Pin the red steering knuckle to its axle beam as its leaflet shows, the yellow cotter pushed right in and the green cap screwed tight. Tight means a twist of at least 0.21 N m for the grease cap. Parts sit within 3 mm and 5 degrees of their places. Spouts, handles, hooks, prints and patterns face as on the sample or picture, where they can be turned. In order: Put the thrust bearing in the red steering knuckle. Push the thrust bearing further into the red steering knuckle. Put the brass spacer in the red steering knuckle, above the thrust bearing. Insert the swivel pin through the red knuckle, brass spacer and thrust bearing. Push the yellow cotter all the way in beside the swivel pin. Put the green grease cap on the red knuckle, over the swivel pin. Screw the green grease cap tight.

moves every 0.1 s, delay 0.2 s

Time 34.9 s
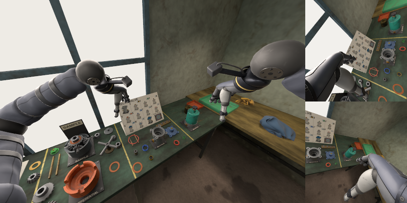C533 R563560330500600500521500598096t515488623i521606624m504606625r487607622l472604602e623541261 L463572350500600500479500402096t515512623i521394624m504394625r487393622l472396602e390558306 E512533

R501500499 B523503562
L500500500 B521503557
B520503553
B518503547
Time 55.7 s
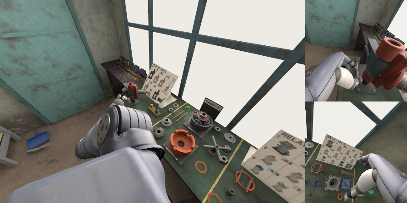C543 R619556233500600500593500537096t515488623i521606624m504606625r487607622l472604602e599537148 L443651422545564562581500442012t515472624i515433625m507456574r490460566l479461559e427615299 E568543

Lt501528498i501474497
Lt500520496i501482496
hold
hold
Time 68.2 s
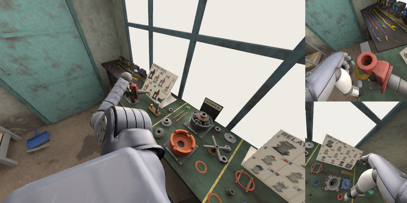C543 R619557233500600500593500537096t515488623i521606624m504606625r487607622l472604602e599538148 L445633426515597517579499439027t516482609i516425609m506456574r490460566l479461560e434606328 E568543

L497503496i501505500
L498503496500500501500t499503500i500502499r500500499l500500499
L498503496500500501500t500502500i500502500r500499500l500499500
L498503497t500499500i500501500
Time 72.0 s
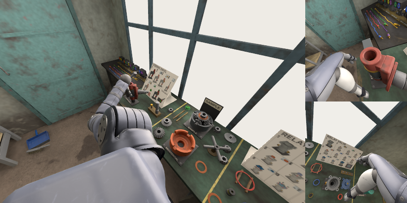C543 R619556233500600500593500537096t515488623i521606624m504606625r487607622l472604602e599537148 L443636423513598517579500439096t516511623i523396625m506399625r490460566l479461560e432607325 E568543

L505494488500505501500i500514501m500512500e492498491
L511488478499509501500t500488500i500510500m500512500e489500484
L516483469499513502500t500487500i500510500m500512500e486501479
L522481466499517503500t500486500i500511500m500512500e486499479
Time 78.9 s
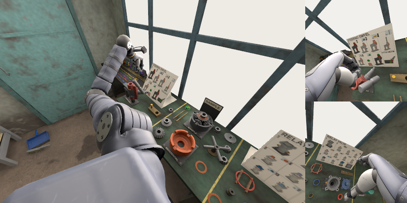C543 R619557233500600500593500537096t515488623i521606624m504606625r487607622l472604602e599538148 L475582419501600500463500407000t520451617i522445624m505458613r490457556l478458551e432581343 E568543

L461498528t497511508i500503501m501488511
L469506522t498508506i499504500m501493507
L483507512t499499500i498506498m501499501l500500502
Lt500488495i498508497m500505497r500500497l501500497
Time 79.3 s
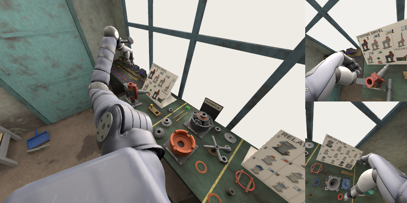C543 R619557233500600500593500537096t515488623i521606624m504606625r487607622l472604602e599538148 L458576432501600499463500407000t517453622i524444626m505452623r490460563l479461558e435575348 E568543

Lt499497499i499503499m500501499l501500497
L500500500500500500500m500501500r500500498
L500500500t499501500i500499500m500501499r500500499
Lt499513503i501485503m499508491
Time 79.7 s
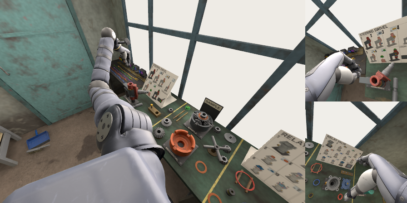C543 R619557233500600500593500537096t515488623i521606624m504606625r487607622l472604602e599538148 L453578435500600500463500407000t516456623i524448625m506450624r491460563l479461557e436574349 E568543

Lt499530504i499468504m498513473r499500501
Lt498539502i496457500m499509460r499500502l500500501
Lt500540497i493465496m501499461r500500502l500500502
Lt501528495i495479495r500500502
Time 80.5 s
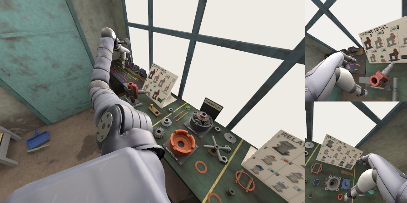C543 R619557233500600500593500537096t515488623i521606624m504606625r487607622l472604602e599538148 L453578435501600500463500407065t515509624i517400626m506457575r490460565l479461559e436574349 E568543

L497507497500498500500t500488501i499512501
L492517494500495500500t500487501i500512501
L487527491500491500500t500489500i500511500
L483535488500488500500t500487500i500512500
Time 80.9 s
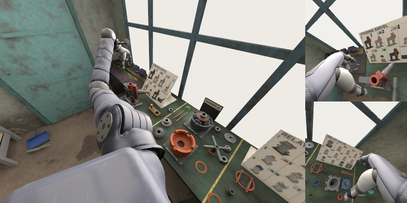C543 R619557233500600500593500537096t515488623i521606624m504606625r487607622l472604602e599538148 L453579435501600500464500407057t515502624i515404626m506457575r490460566l479461559e435575348 E568543

L482541485500486500500t500488500i500511500
L482544484500485500500t500495500i500504500
L483545483500484500500t501481498i502518498m500500498r500500498l500499498e489527470
L485545482500484500500t500498500i500503500m500499500r500500501l500499500
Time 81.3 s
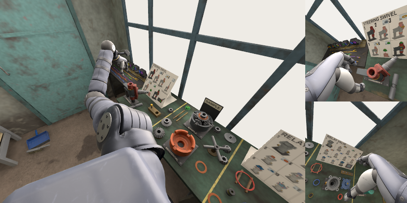C543 R619557233500600500593500537096t515488623i521606624m504606625r487607622l472604602e599538148 L446594430500600500481500402036t515489624i515418626m506457575r490460566l479461559e430586339 E568543

L488546481500484500500t500496499i500506499r500500501
L492547482500484500500t500506501i499493501m500500501l500500501
L496547483500485500500
L501548485500486500500t500503500
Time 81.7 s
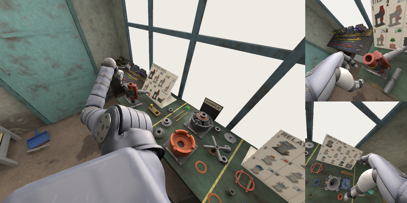C543 R619557233500600500593500537096t515488623i521606624m504606625r487607622l472604602e599538148 L440614422501600500505500400024t515481624i516426625m506456574r490460566l479460559e427598326 E568543

L504548486500487500500i500499500
L507548487499488500500
L509549488499489500500e512520485
L510546490500490501500e513518487
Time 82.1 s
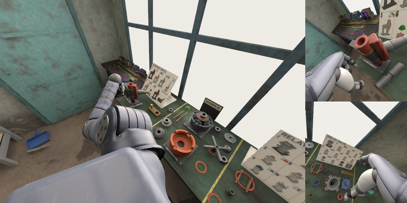C543 R619557233500600500593500537096t515488623i521606624m504606625r487607622l472604602e599538148 L439635415500600500526500403029t515484624i515422626m506457574r490460566l478461559e430610316 E568543

L510542491500492501500
L509533493500494500500
L506522496500496500500
L503512498500498500500
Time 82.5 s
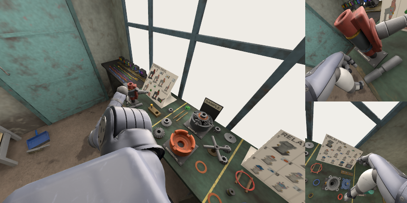C543 R619557233500600500593500537096t515488623i521606624m504606625r487607622l472604602e599538148 L444655411500600500540500408029t515484624i515422626m506457574r490460566l478461559e435618310 E568543

L501505499
hold
hold
L500504500
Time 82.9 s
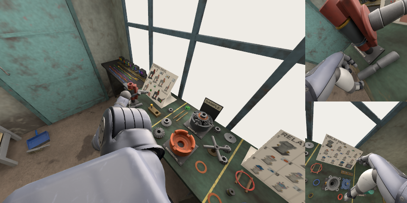C543 R619557233500600500593500537096t515488623i521606624m504606625r487607622l472604602e599538148 L445662410500600500544500410029t515484624i515422626m506457574r490460566l478461559e438620309 E568543

L500510501
L500513500
L500513500
L500512500
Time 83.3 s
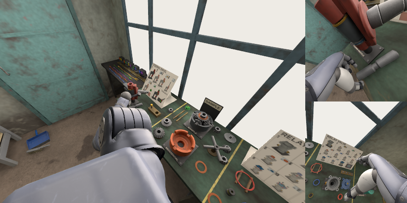C543 R619557233500600500593500537096t515488623i521606624m504606625r487607622l472604602e599538148 L445664410500600500544500410029t515484624i515422626m506457574r490460566l478461559e439621309 E568543

L500511500t500496501i500505500
L500507500t500495501
L500503500t500495500i500506500
Lt500495500i500506500
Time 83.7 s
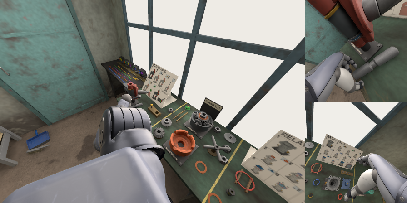C543 R619557233500600500593500537096t515488623i521606624m504606625r487607622l472604602e599538148 L445669410500600500544500410027t515482625i515425626m506457574r490460566l478461559e440622308 E568543

Lt500495500i500506500
Lt500496500i500506500
Lt500495500i500506500
Lt500495500i500501500
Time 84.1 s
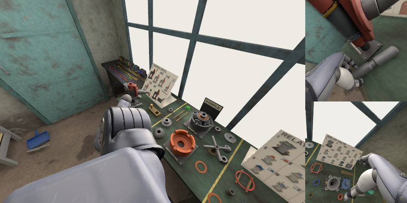C543 R619557233500600500593500537096t515488623i521606624m504606625r487607622l472604602e599538148 L445670410500600500544500410017t515476625i515431626m506457574r490460566l478461559e441622308 E568543

Lt500498499i500503499
Lt501483495i502519494m500500498r500500498l501500499
Lt503467487i506534485m500500497r500500497l501500497
Lt505457479i509542476m500500497
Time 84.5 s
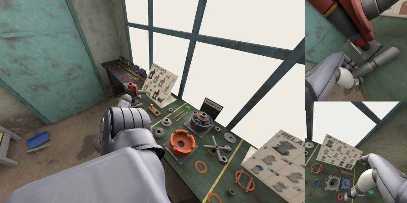C543 R619557233500600500593500537096t515488623i521606624m504606625r487607622l472604602e599538148 L445670410500600500544500410014t515474625i515434626m506457574r490460566l478461559e441622308 E568543

Lm500500497r500500497
Lt506456478i509541476m500500497r500500497l500500498
Li509542476m500500497l500500498
Lm500500497r500500497l500499498
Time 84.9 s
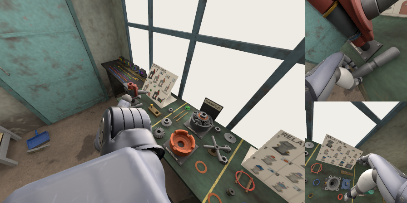C543 R619557233500600500593500537096t515488623i521606624m504606625r487607622l472604602e599538148 L445670410500600500544500410010t515472624i515436625m506457570r490460562l479461556e441622308 E568543

hold
Li509543475m500500497r500500497l500499498
hold
L500498500t506458479m500500497r499499498l500499498
L501493499
L502487498
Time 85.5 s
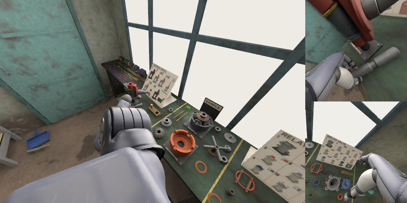C543 R619557233500600500593500537096t515488623i521606624m504606625r487607622l472604602e599538148 L445670410500600500544500410010t515471624i515436625m506456566r491460558l479459553e441622308 E568543

L504481495m500499499r500499499l500499499
L506476492
L507475490
L508477489m500499499r500499499
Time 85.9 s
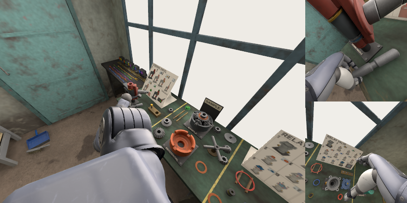C543 R619557233500600500593500537096t515488623i521606624m504606625r487607622l472604602e599538147 L446666409500600500544500410010t516471624i515436625m506456564r490459557l478458552e440622307 E568543

L509479490e495498497
L511479491e496498499
L513479493e499499502
L514480495e501499504
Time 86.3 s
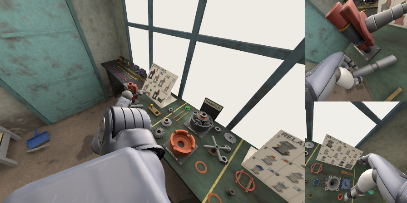C543 R619557233500600500593500537096t515488623i521606624m504606625r487607622l472604602e599537148 L450656404499600500544500410011t516471624i515436625m506455563r490458556l478458551e438621305 E568543

L513483498e502499506
L511487500e502499506
L506492501e501499504
L502495500500500499500e500500502
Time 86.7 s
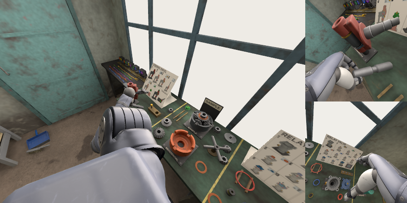C543 R619556233500600500593500537096t515488623i521606624m504606625r487607622l472604602e599537148 L455649402499600500544500410011t516471624i515436625m506455562r490458556l478458551e438621307 E568543

hold
hold
L504495502
L509492504
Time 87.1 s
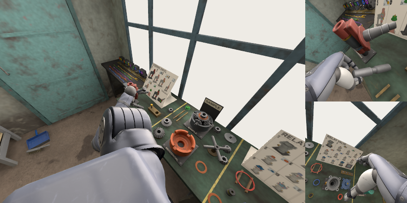C543 R619556233500600500593500537096t515488623i521606624m504606625r487607622l472604602e599537148 L457647403500600500544500410011t516471624i515436625m506455562r490458556l478458551e439621308 E568543

L514489506
L517487507
L519487508
L519489509
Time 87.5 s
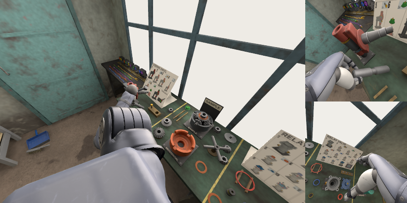C543 R619556233500600500593500537096t515488623i521606624m504606625r487607622l472604602e599537148 L460645404500600499544500410011t516471624i515436625m506455562r490458556l478458551e440621311 E568543

L520491509
L521492509
L521494509
L520495509
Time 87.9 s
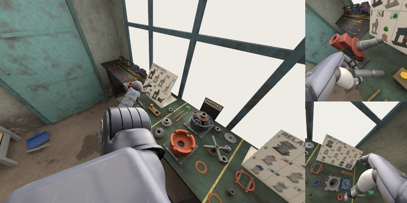C543 R619556233500600500593500537096t515488623i521606624m504606625r487607622l472604602e599537148 L468641408500600499544500410011t515471624i515436625m506455562r490458556l478458551e444620318 E568543

L517496508e507496512
L513497506
L507497502
hold
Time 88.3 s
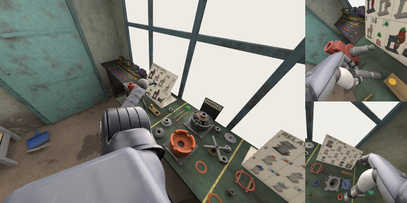C543 R619556233500600500593500537096t515488623i521606624m504606625r487607622l472604602e599537147 L477640412500600499544500410011t515472624i515436625m506455562r490458556l478458551e449619324 E568543

Lt504458479r500499500
hold
hold
hold
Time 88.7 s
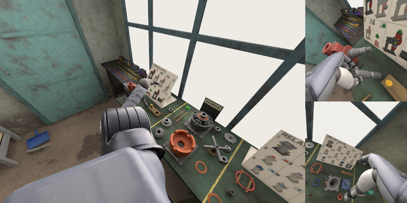C543 R619557233500600500593500537096t515488623i521606624m504606625r487607622l472604602e599537147 L479640413500600499544499410011t515472624i515436625m506455562r490457556l478458551e450618325 E568543

L501495500500500502500
L502494500498500505500
L502494499497500508500
L503496499497500509500
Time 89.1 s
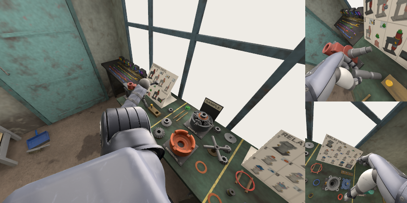C543 R619556233500600500593500537096t515488623i521606624m504606625r487607622l472604602e599537147 L479640413499600499544500410011t514471624i515436625m506455562r490457556l478458551e450618326 E568543

L503496499497500510500
L503496499496500510500
L503496499496500509500
L502497500497500508500
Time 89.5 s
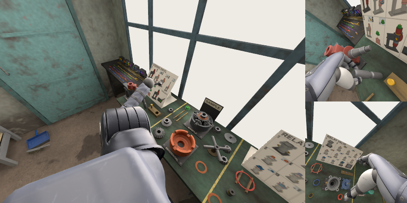C543 R619556233500600500593500537096t515488623i521606624m504606625r487607622l472604602e599537147 L479640413485599494544502410011t514471624i515436625m506455562r490457556l478458551e451615330 E568543

L502499499
L501500499t507458479
L500499499500500500500
L500499499
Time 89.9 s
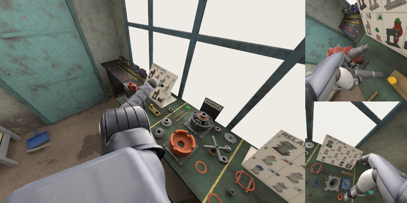C543 R619556233500600500593500537096t515488623i521606624m504606625r487607622l472604602e599537147 L480640413474596490544502410011t514471624i515436625m506455562r490457556l478458551e452613334 E568543

hold
hold
L503499500
L506499501
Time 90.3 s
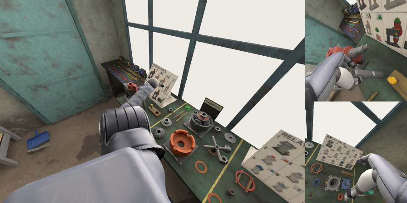C543 R619557233500600500593500537096t515488623i521606624m504606625r487607622l472604602e599538148 L480640413474596490544503410011t514471624i515436625m506455562r490457556l478458551e453613335 E568543

L508499501
L507499501
L504500501
hold
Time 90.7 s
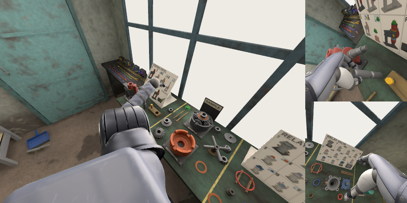C543 R619557233500600500593500537096t515488623i521606624m504606625r487607622l472604602e599538148 L482640413474596490544503410011t514471624i515436625m506455562r490457556l478458551e454613336 E568543

hold
hold
hold
hold
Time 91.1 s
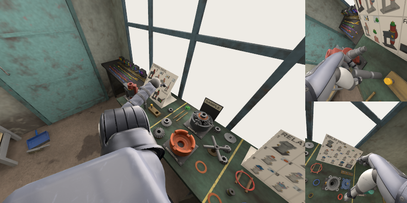C543 R619557233500600500593500537096t515488623i521606624m504606625r487607622l472604602e599538148 L483640414474596490544503410011t514471624i515436625m506455562r490457556l478458551e455613336 E568543

L500500500500500501500t503477492i504524491
Lt499500500i500501500
Lt500501500i500498500
Lt500502500i500497500
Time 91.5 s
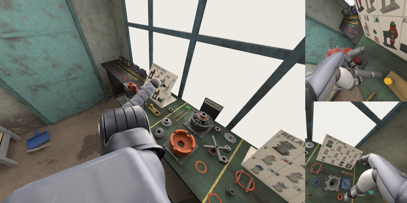C543 R619557233500600500593500537096t515488623i521606624m504606625r487607622l472604602e599538148 L483640414473596490544503410012t514472624i515436625m506455562r490457556l478458551e455613336 E568543

Lt500503500i500497500
Lt501508500i500493500m500501503r500501502l500501501
L500500499t501512500i500488500m500501506r500500504l501502505
Lt501509500i500491500m500500507r500501505l500502503
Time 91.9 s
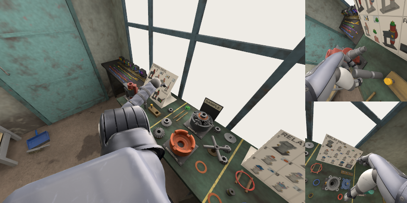C543 R619557233500600500593500537096t515488623i521606624m504606625r487607622l472604602e599538148 L483640414473596490544503410017t514476624i515432626m506455562r490457556l478458551e455613336 E568543

Lt500504500m500500506r500503505l501502505
Lm500500505r500503504l500500503
Lm500501504r500502503
Lm500501503r500500502l500500502
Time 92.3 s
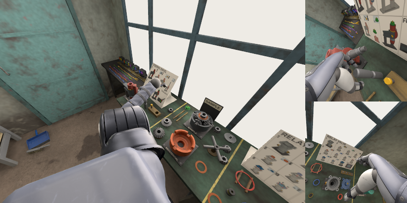C543 R619557233500600500593500537096t515488623i521606624m504606625r487607622l472604602e599538148 L483640414473596490544503410031t515485624i515422626m506456570r490459562l478460556e455613336 E568543

Lr500500502l501501502
hold
Lr500500502
hold
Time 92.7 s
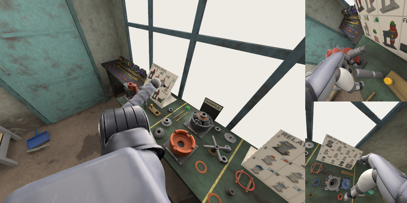C543 R619557233500600500593500537096t515488623i521606624m504606625r487607622l472604602e599538148 L483640414473596490544503410031t515485624i515422626m506457574r490460565l479461559e455613336 E568543

hold
L500494500500502499500
L500488500500504497500
L499483500501507495500
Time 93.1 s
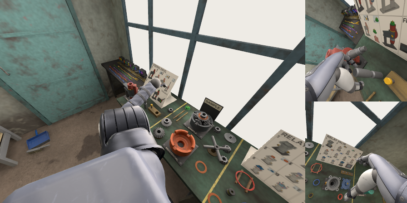C543 R619557233500600500593500537096t515488623i521606624m504606625r487607622l472604602e599538148 L483640414473596490543503410031t515485624i515422626m506457574r490460566l479461559e455613336 E568543

L499481499501510494500t500504500i500496500e487497496
L500485499500513493500t500511500i500489500
L500490499501514492500
L500492499501514491500
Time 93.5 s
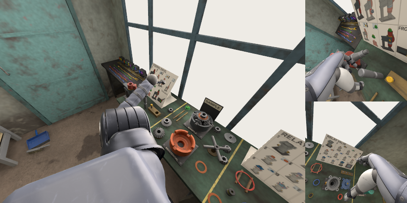C543 R619557233500600500593500537096t515488623i521606624m504606625r487607622l472604602e599537148 L483633414480598494532501405033t515487624i515420626m506457574r490460566l479461559e451612335 E568543

L500492499501514491500
L500492499501514491500
L500493499501513492500
L500494500501510494500
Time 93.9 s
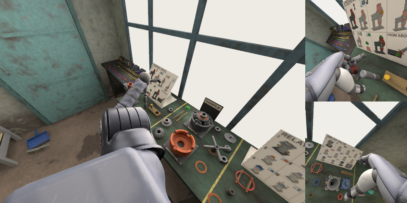C543 R619556233500600500593500537096t515488623i521606624m504606625r487607622l472604602e599537148 L484629413492600498511499401047t515496624i515411626m506457574r490460566l479461559e447613331 E568543

L500496500501506496500
L500498500501503498500
hold
hold
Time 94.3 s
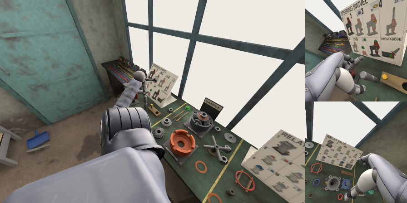C543 R619556233500600500593500537096t515488623i521606624m504606625r487607622l472604602e599537148 L484627413500600500498500400047t515496624i515411626m506457574r490460566l479461559e445614328 E568543

hold
hold
Lt500501500i501497500m500500504
Lt500506500i503491500m499495523
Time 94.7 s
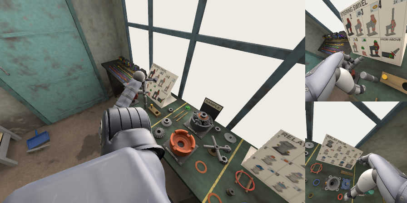C543 R619556233500600500593500537096t515488623i521606624m504606625r487607622l472604602e599537148 L484627413500600500497500400047t515496624i515411626m506457574r490460566l479461559e445614328 E568543

Lt500512499i506487499m498471544
Lt500514499i506487499m498448545
Lt500511499i506492499m500448527
Li503496499m503462507
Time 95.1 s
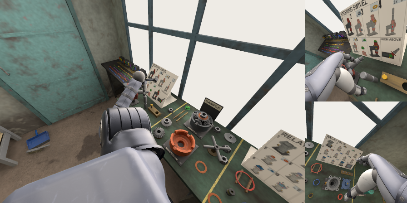C543 R619556233500600500593500537096t515488623i521606624m504606625r487607622l472604602e599537148 L484627413500600500497500400067t515504624i519400625m504443609r490460566l479461559e445614328 E568543

Lm502482500
hold
Lt500492501i500502500m500504500
L500503499t500483502i501510500m500512500
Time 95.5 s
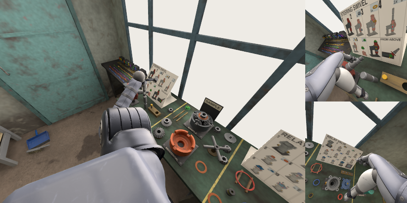C543 R619556233500600500593500537096t515488623i521606624m504606625r487607622l472604602e599537148 L484627413500600500497500400096t515512623i523397625m506395625r490460566l479461559e445614328 E568543

L501507499t500484501m500512500
L500509500499500500500t500487500m500512500
L499509501t500489500i500507499m500512500
L499506500t500487500i500511500m500512500
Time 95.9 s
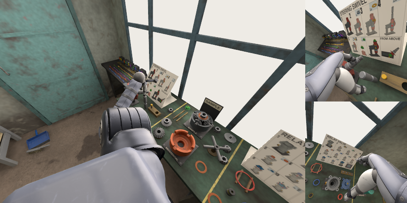C543 R619556233500600500593500537096t515488623i521606624m504606625r487607622l472604602e599537148 L484629413500600500497500400075t515496625i524408626m506406625r490460566l479461559e445615327 E568543

Lt500493500i500512500m500512500
Li500511500m500505500
Lt500498500i500505500m500505500
Li500504500m500503500
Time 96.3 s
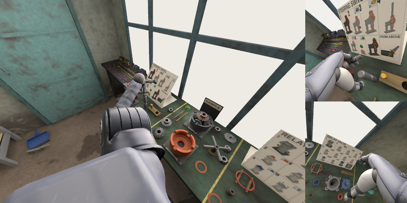C543 R619556233500600500593500537096t515488623i521606624m504606625r487607622l472604602e599537148 L484631413500600500497500400050t515485624i524419626m506421625r490460566l479461559e445615326 E568543

Lt501500500i500501500m500501500
Lt501490499i499507499m500505499r500499498l500500499
L500502501t500496499i500503499m500503499r500499499l499500500
L500506501t500487498i499506499m500507498r500499498l500500498
L500510500t499504501i500497501m500498501r500500501l500500501
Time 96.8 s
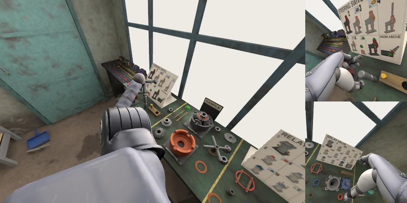C543 R619556233500600500593500537096t515488623i521606624m504606625r487607622l472604602e599537148 L484631413500600500497500400043t516482624i524425625m506424625r490460566l479461559e445615326 E568543

L500512500
L500511500t500507501
L500510500t500499500i500501500m500501500
L500507500t500493500i500506500m500506500
